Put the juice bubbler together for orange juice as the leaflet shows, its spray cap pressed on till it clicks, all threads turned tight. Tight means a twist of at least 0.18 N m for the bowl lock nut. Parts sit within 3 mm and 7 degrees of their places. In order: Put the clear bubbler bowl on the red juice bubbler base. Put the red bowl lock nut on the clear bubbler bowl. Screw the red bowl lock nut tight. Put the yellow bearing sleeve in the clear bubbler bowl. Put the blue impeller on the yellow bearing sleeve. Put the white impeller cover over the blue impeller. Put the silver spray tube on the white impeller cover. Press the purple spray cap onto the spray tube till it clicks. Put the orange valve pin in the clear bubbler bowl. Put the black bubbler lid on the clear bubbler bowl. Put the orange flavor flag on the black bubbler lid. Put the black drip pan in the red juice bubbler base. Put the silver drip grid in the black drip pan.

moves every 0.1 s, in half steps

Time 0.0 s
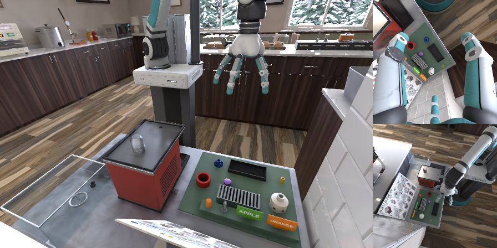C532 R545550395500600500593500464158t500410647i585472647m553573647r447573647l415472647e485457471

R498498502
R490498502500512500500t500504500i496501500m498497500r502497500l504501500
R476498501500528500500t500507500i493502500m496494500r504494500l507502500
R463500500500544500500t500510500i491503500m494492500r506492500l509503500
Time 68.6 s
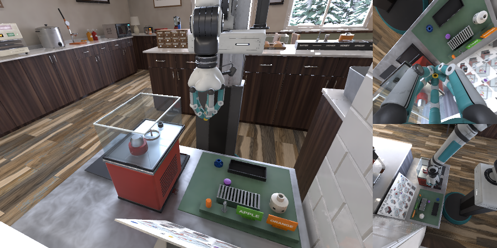C532 R510565374500600500457500410007t500489646i511497646m508510646r493510646l490497646e523419431

R411418514500502502500
R403430514
R394450514500502500500
R390486514
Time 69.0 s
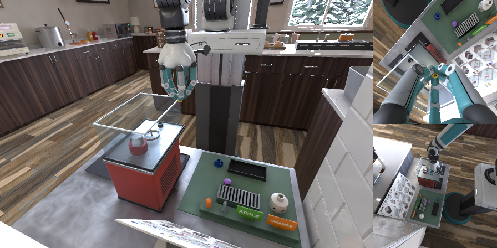C532 R489551377500600500456500410007t500489646i511497646m508510646r493510646l490497646e517414441

R393522516500502502500
R403560516500502502500
R419584512
R443596509
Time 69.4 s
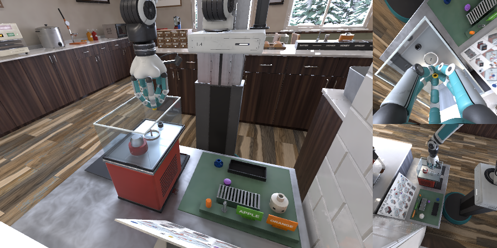C532 R468562380501600500455500411007t500489646i511497646m508510646r493510646l490497646e505421435

R467594507
R487574505
R497550503
R502524502
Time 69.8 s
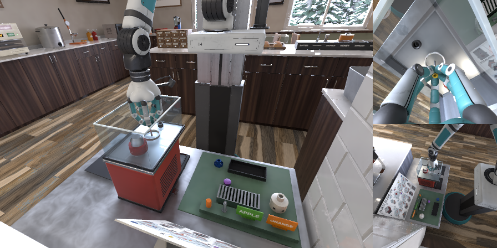C532 R463578381500600500455500411007t500489646i511497646m508510646r493510646l490497646e497431428

hold
hold
R500498502
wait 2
R498502502
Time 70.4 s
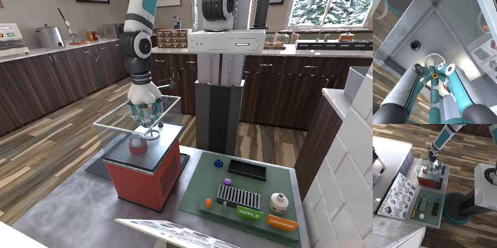C532 R464579381500600500455500411007t500489646i511497646m508510646r493510646l490497646e497432428

R498506502496502499500
R499508504495502497500m487487489l516505490
R499508504
R498510502
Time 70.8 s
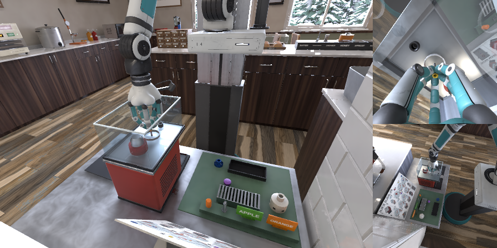C532 R464581381501600498454499411007t500489646i511497646m507510646r493510646l489497646e496432427

R500510502
R500510502
R500510502
R500510502
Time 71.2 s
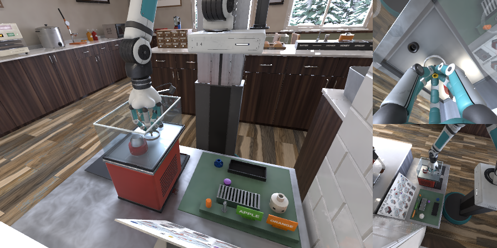C532 R464583381501600498454499411007t500489646i511497646m507510646r493510646l489497646e495434426

R500510502
R500510502
R500510502
R500510502
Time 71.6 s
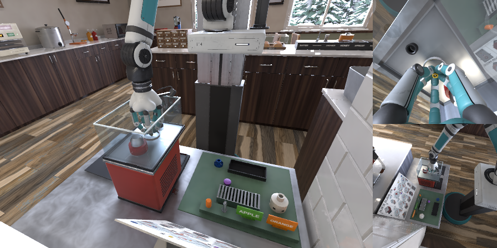C532 R464586381501600498454499411007t500489646i511497646m507510646r493510646l489497646e494436425

R500508502
R500504500
hold
hold
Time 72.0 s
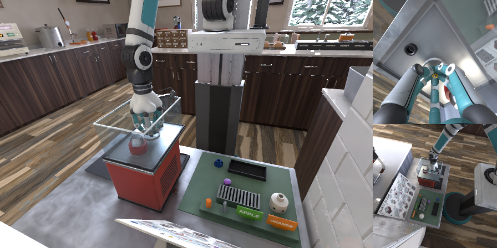C532 R464587381501600498454499411007t500489646i511497646m507510646r493510646l489497646e494437425

Rt500507496i491502494m494493495r507492494l508502495
R498498502t500499500i499500500m500499500r500499500l501500500
Ri501500500m500501500r500501500l499500500
Rm500501500r500501500
Rt500500499i500500499r500501499l499500499
Rt500499499i501500499m500501499
Rt500495499i504498499m503504499r497504499l495499499
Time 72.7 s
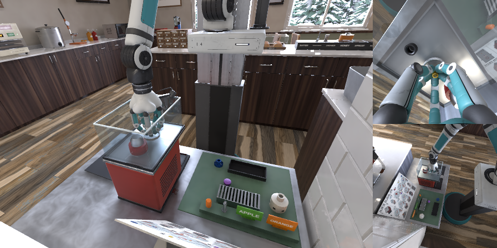C532 R464587381501600498454499411012t500487646i513496646m508512647r492511646l487496646e494437425

Rt500491500i509497500m506508499r495508500l491497500
R500498502i507498501m505506501r496506501l493497501
R500494502t500498501i502499501m501501501r499502501l498499501
R500480502t500498501i502499501m501502501r498502501l497499501
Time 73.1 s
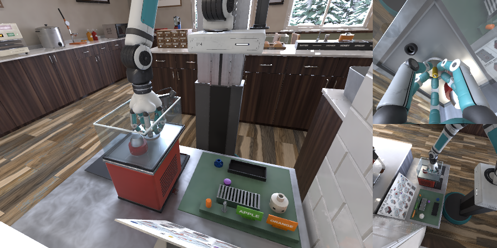C532 R463587381501600498454499411027t500479647i520494646m513518647r488517647l480494646e494436425

R500458502t500496500i504498500m502503500r497503500l496498500
R500428502m502503500
R503406503i503499500l497499500
R515394505500498500500
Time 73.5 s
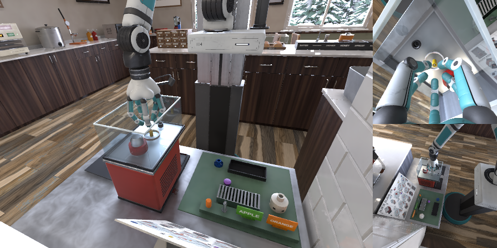C532 R464573381501600498454498411034t500475647i524492647m515520647r485520647l477492646e498427431

R532396507
R562410511500498500500
R589432515502496500500
R607456519502494500500
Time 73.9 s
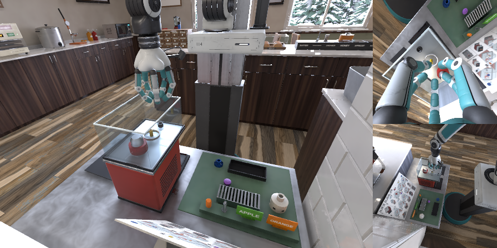C532 R476554383501600498456498410034t500475647i524492647m515521647r485520647l476492646e511415442

R613480520502494500500
R611510520502494500500
R605538519
R594564518502496498500
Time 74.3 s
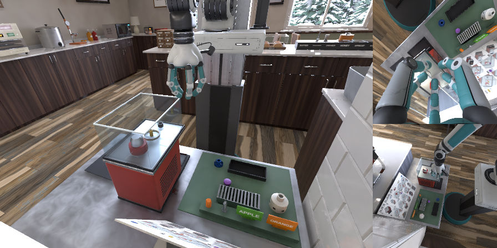C532 R500555387500600499459499409035t500475647i524492647m515521647r485520647l476492646e522411445

R584580516500496498500
R565594514500496500500
R550604511
R539610510
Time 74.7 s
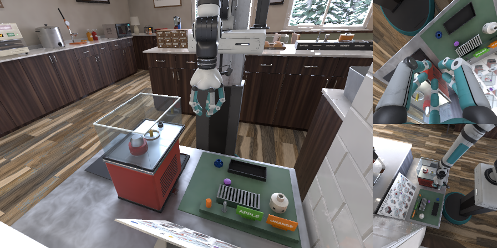C532 R515575389500600500462500408035t500475647i524492647m515521647r485520647l476492646e524420430

R532612507500498498500
R530614508
R531614509
R530612508
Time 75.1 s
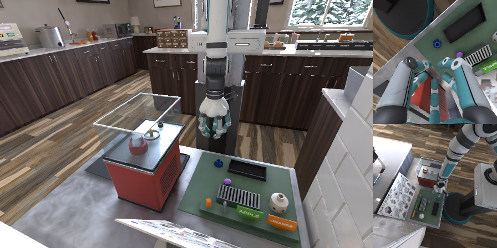C532 R522600390500600500463500407035t500475647i524492647m515521647r485520647l476492646e525438411

R530610508500498500500
R526604508
R524594507
R515570503
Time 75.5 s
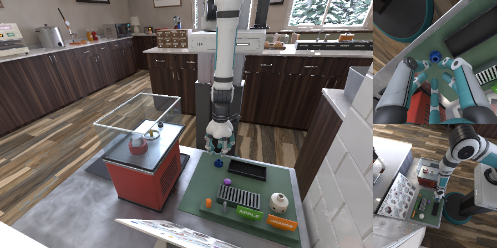C532 R529624391500600501463501407035t500475647i524492647m515521647r485520647l476492646e529459398

R507546503
R502520502
R500504502
R498498502
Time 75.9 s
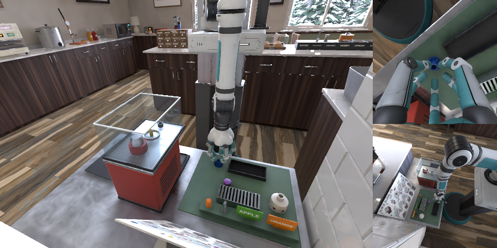C532 R530630391500600500463500407035t500475647i524492647m515521647r485520647l476492646e530465396

hold
hold
hold
R499510504500488500500t500501499i498501499m499498499r502498499l502500499
